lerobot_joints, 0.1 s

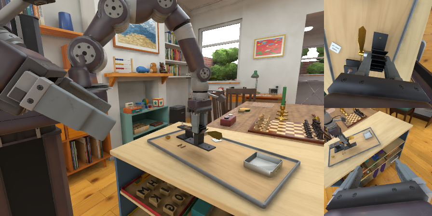R joints -20 -1 44 119 123 40 21, 372 53 277, 36 70 -62, 88 -47 -3, 94. L joints 53 36 28 91 0 25 115, 299 505 121, 0 -1 -100, -21 -98 1, 38. Torso joints 747. Base. Camera 586 -56 326, -65 74 -18, 76 65 -3
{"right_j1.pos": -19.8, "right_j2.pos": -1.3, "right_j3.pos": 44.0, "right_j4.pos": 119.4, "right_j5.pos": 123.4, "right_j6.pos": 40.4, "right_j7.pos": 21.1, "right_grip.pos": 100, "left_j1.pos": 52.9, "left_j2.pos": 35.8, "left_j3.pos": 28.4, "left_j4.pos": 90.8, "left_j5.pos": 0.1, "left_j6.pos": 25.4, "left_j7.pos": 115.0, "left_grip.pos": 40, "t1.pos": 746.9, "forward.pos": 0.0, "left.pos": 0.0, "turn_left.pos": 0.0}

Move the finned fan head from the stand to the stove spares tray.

{"right_j1.pos": -19.8, "right_j2.pos": -1.3, "right_j3.pos": 44.0, "right_j4.pos": 119.5, "right_j5.pos": 123.4, "right_j6.pos": 40.5, "right_j7.pos": 21.1, "right_grip.pos": 100, "left_j1.pos": 48.3, "left_j2.pos": 38.1, "left_j3.pos": 29.6, "left_j4.pos": 89.9, "left_j5.pos": 1.0, "left_j6.pos": 22.7, "left_j7.pos": 118.7, "left_grip.pos": 29, "t1.pos": 747.0, "forward.pos": 0.0, "left.pos": -0.2, "turn_left.pos": 0.0}
